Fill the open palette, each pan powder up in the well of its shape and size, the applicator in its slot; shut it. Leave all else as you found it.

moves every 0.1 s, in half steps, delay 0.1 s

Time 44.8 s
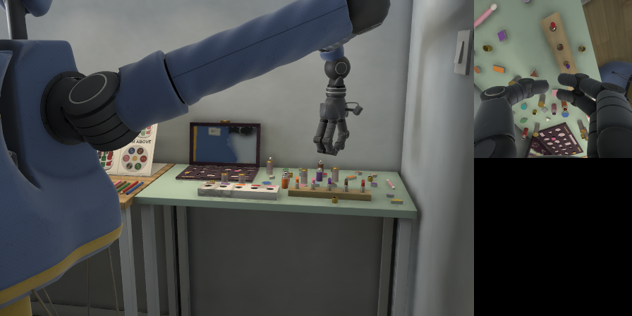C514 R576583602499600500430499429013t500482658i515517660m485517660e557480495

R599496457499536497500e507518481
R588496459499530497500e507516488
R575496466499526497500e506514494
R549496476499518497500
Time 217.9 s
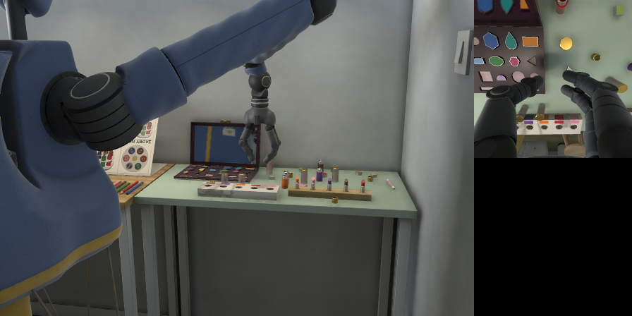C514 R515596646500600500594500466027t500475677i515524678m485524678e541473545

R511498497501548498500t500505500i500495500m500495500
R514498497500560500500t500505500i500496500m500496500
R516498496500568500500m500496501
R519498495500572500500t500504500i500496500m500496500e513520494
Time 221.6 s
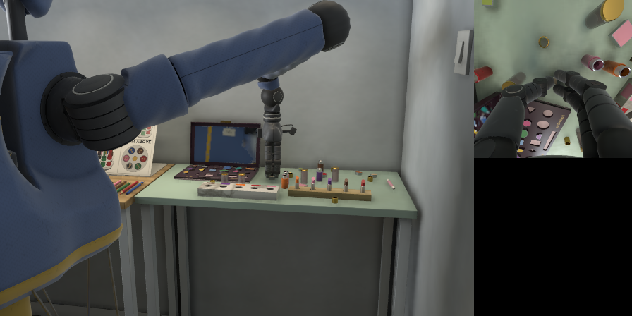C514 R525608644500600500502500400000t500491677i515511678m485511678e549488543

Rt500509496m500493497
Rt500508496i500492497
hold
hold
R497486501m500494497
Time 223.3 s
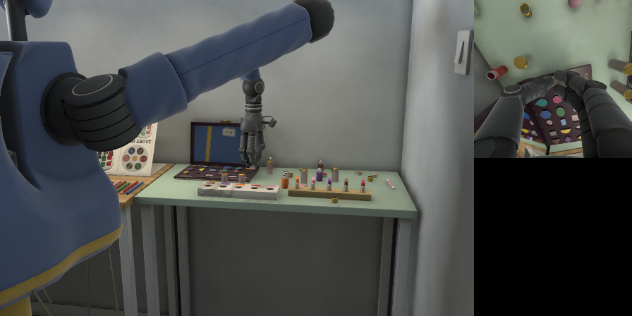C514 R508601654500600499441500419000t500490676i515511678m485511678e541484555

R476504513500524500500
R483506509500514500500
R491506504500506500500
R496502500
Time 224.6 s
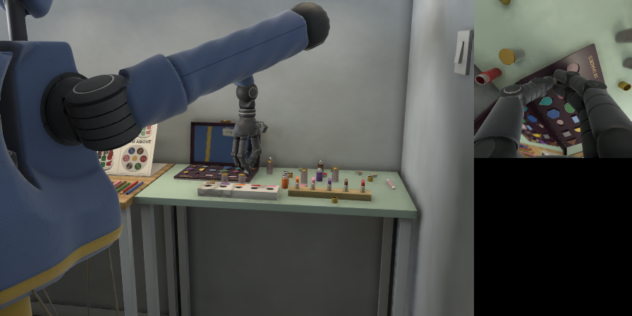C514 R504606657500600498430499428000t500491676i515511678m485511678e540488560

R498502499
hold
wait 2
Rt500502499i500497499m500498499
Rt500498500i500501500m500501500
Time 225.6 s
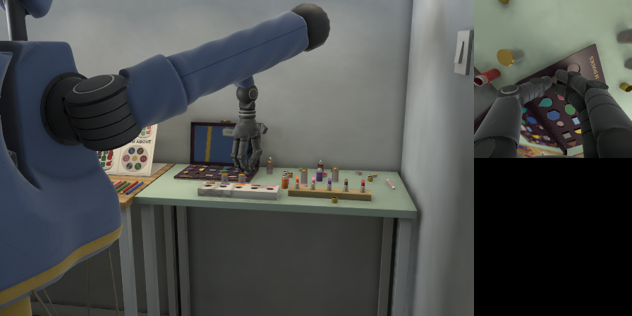C514 R504607657500600499430499428008t500484676i515515678m485515678e540488560

hold
Rm500501500
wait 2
R498482499500498500500t500497500i500502500m500503500
R503466495500494500500
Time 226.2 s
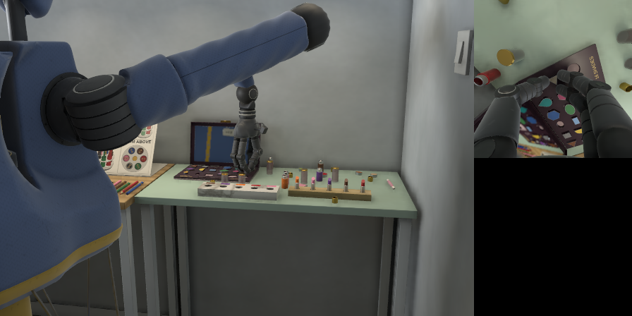C514 R504606657500600498431499428013t500482677i515517678m485517678e540488559

R514448485500484500500i500502500e503470476
R526442472500468500500e499448462
R542456458500452500500e507452450
R553478448500440500500e519474441
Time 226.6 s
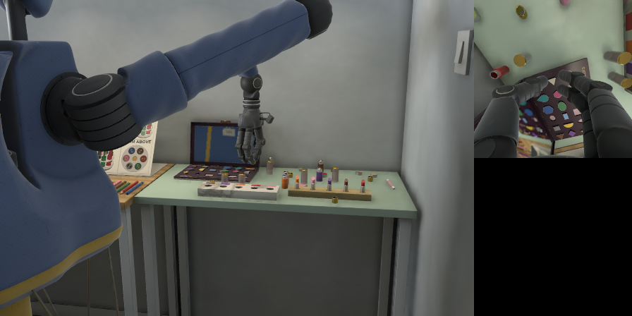C514 R511596651501600499449499414017t500479677i515519678m485519678e541478551

R559494445502432501500e524486437
R561498441500430500500
R561496441500430500500
R559496440500430500500
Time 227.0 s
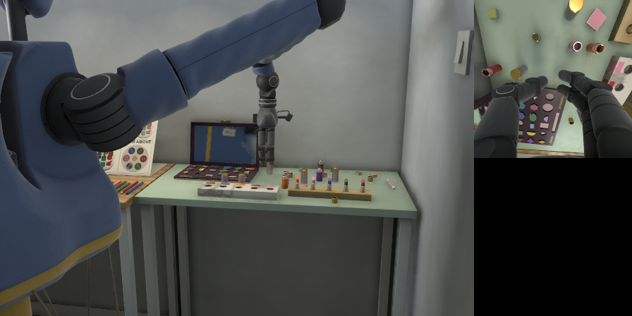C514 R525595639500600500500500400017t500479677i515519678m485519678e546475536

R559496440500430500500e518492439
R559498440500430500500e515490441
R561498441500428500500e521506438
R557498444501432498500e522514441
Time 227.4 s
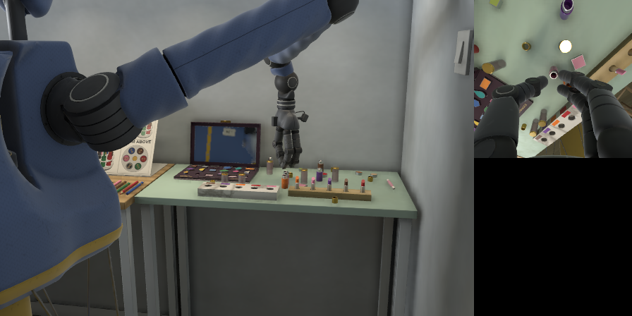C514 R539595626500600500551500414017t500479677i515519678m485519678e550473521

R550502453501442498500e520520451
R537504462500454500500e523534462
R523506477498472499500e518532478
R512506488499486497500
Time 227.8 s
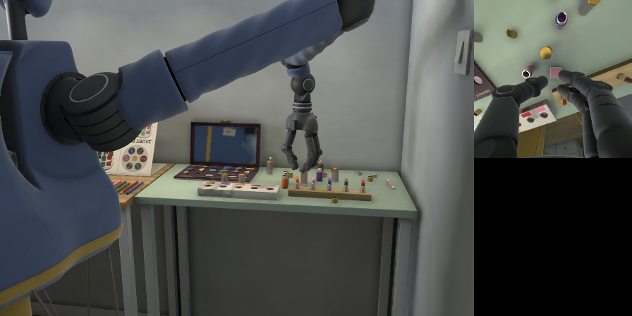C514 R548597617500600500577501437017t500479677i515519678m485519678e555478512

hold
R497496498500498500500
hold
hold
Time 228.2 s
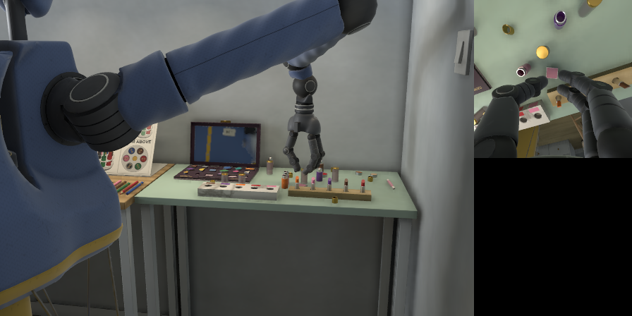C514 R549597617500600500579500439017t500479677i515519678m485519678e555479511

R498516499
R497534498498502499500
R497542498
R498538499
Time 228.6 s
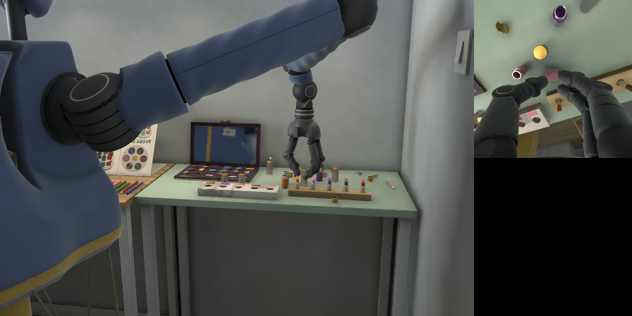C514 R549604617500600499579499438017t500479677i515519678m485519678e556482513

R498528499
R497516498
R497506498
hold
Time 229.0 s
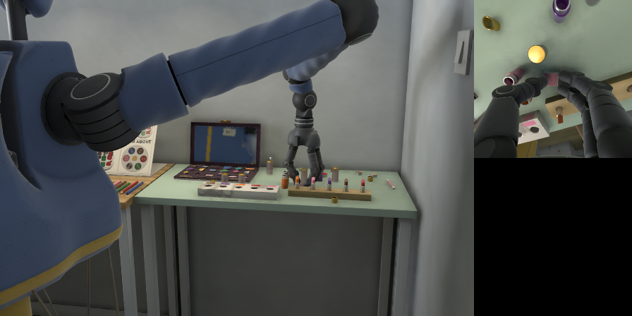C514 R548608616500600500579500438017t500479676i515519678m485519678e557484514

hold
Rt500505500i500495500m500494500
hold
hold
Rt500505500i500495500m500500499
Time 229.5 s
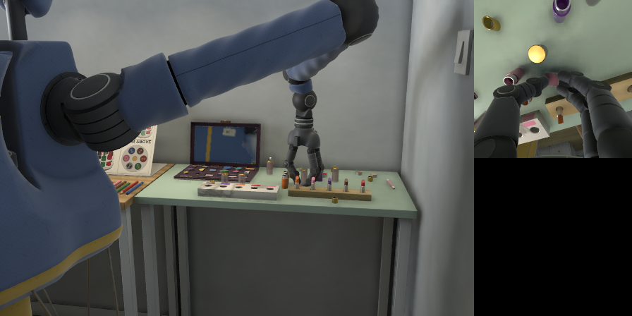C514 R548608616500600500579500438009t500483676i515516678m485515679e557484514

Rt500499500i500495500
Ri500495500
Rt500499500i500498500m500501500
R497500501t500506498i500497498m500497499
Rt500511496i500494497m500493498
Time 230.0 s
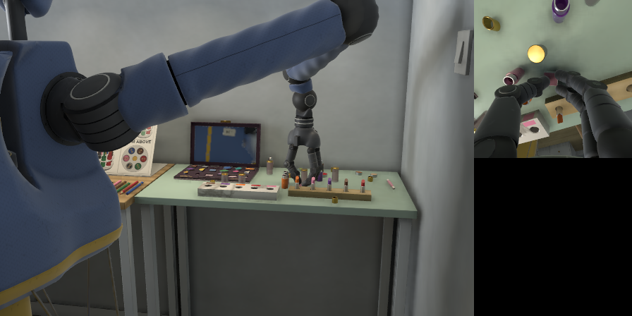C514 R549608616500600500579500438009t500483677i515512678m485516678e557484514

Rt500514495i500491496m500491497
hold
hold
R497488501t500510496i500492497m500494498
R492470502500502500500t500509496i500493497m500495498e497488498
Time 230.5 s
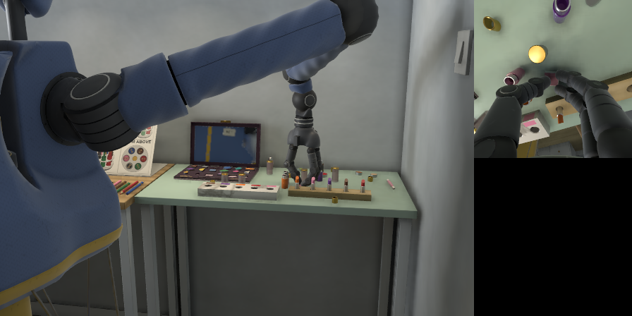C514 R548608617500600500579500438007t500485677i515514678m485514677e557484514

R479444508500508500500t500508497i500494498m500496499e490474501
R460428516500516500500t500507497e485468510
R439434528500524500500m500497499
R423452535498530499500t500506498i500495498
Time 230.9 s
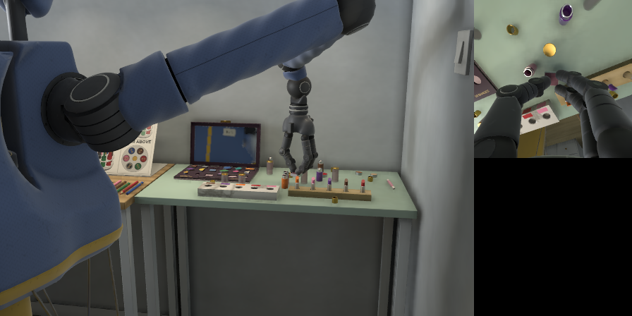C514 R540595620500600500571500430007t500485676i515514678m485514678e553477515

R415474540497534501500
R409490543499536502500m500497499e483496560
R407498542500538500500t500505498e481498563
R407498542500538500500e480500565
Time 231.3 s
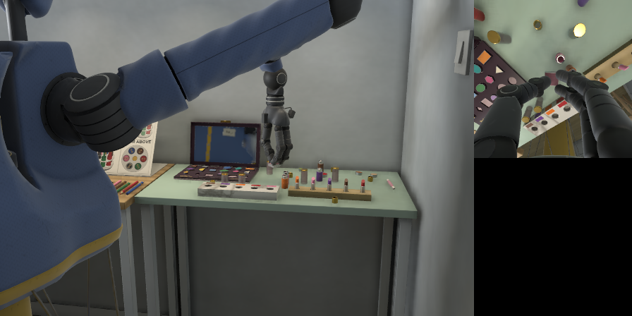C514 R521592629501600499549499413007t500485677i515514678m485514678e549475528

R407498542500538500500
R407498542500538500500
R406498544500538500500
R409496543499538502500e470504569
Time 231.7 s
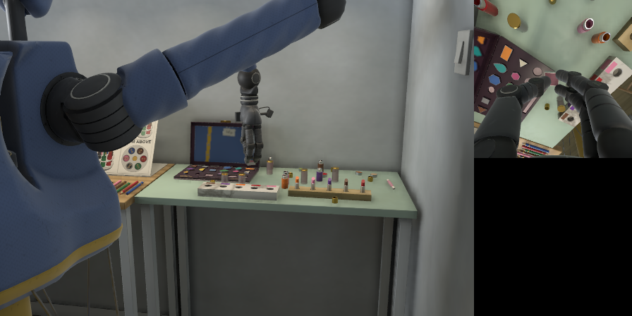C514 R501592639501600499522499402007t500485677i515514678m485514678e543475543

R407498542499538502500e468502569
R406498544500538500500e456488569
R410508541500536500500e449482570
R416520538500534500500e457502567
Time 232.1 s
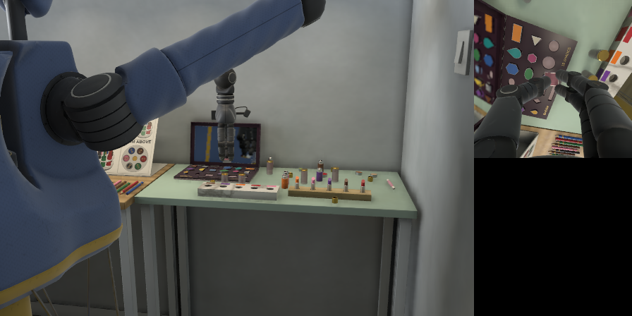C514 R481593648501600498494498400007t500485677i515514678m485514678e533472559

R429536532500528500500e473524561
R449546523500522500500
R471536513502512501500
R485524505502506501500
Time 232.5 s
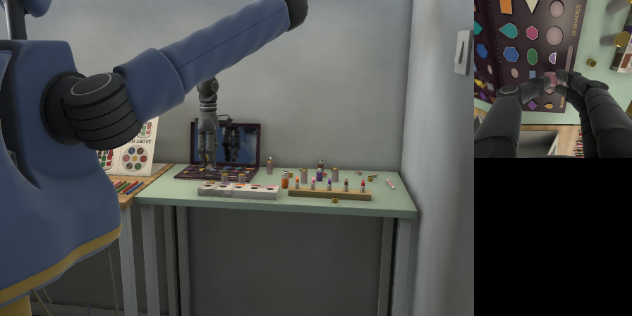C514 R469602653500600498477498403007t500485677i515514678m485514678e527477570

R493508500
hold
hold
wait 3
R498498499
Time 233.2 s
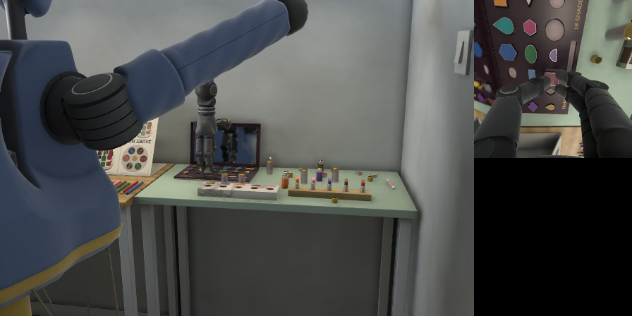C514 R469603653500600498476498403007t500485677i515514678m485514678e528478571

hold
R498498499
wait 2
R498504499501500498500
R498508499503502499500
R498510499
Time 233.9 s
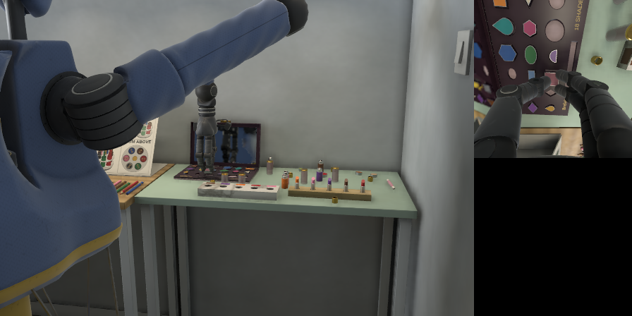C514 R469605653500600499475499403007t500485677i515514678m485514678e528479571

R498508499
R498506499
R498504499
R498502499
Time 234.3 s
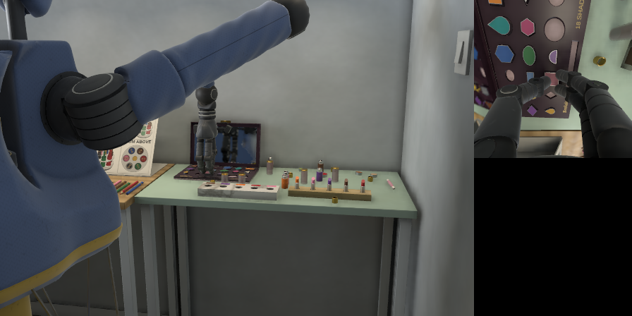C514 R469607653500600499475499403007t500485677i515514678m485514678e529480571

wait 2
Rm500498499
Rt500502499i500498499m500499500
Rt500498499i500502499m500503500
Rt500495500i500505500m500505501
Rt500494500i500505500m500505500
hold
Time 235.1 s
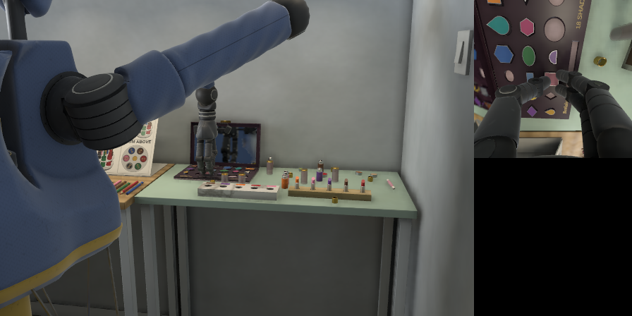C514 R469607653500600499475499403012t500482676i515516678m485517678e529481571

Rt500498500
hold
hold
R501484498500502500500i500501500
R507466500500504500500
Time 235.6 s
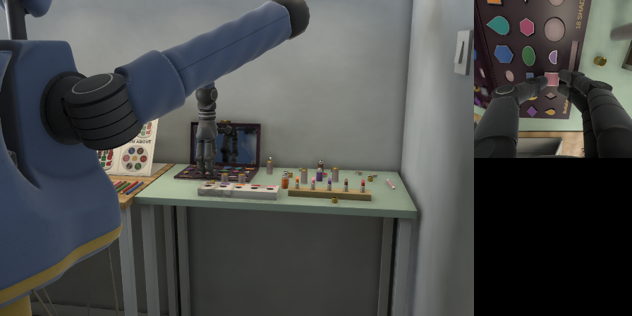C514 R469607653500600499475499403017t500479676i515519678m485519678e529480570

R526450499500512500500
R548446498500522500500e513478466
R573462495500534500500e523490458
R595480494501542498500e531504456
